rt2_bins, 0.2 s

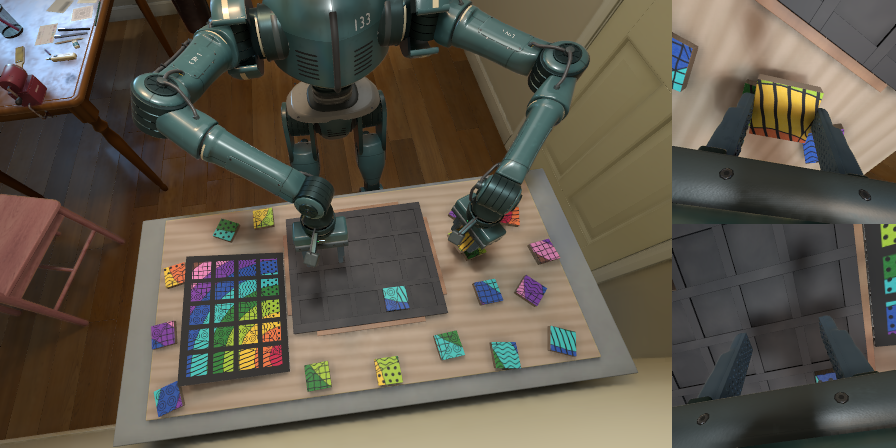R 537 -85 107, 24 -1 -97, 0 -100 1, 63. L 521 258 79, 1 1 -100, -94 -34 -1, 53. Base. Camera 776 -58 820, -41 1 -91, 12 99 -4

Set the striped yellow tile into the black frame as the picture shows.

0 109 98 134 128 137 128 108 123 102 128 126 126 193 143 128 128 128
